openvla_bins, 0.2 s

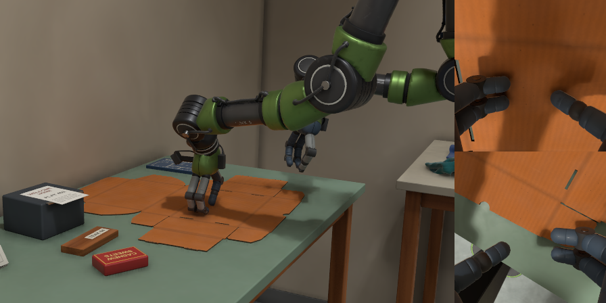R 164 42 1509, -22 97 10, -19 -14 97, 42, tips 0 -30 129, 12 29 130, -12 29 130. L -48 131 1455, -3 97 25, 39 -22 90, 42, tips 0 30 130, 12 -29 131, -12 -29 130. Base. Camera 455, 3 -97 -22

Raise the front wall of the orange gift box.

125 134 120 156 88 132 85 128 128 128 128 128 128 128 128 128 128 128 128 128 128 128 101 128 128 128 128 128 128 128 128 128 128 128 128
